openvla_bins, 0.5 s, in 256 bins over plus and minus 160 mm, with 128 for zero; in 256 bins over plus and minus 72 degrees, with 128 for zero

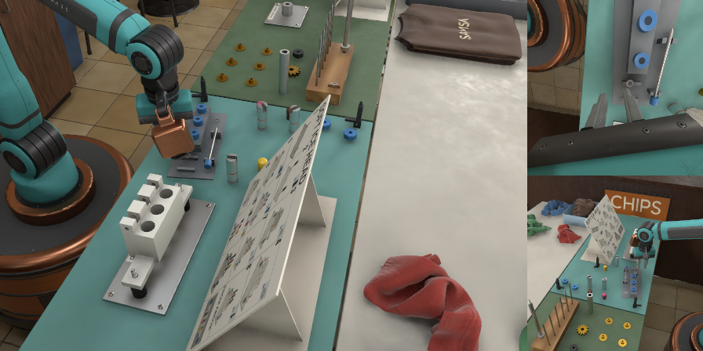R -206 -75 1085, 0 71 70, 98 -12 13, 28. Camera 1572, 0 -71 -70

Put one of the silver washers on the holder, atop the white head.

146 141 145 128 129 129 65
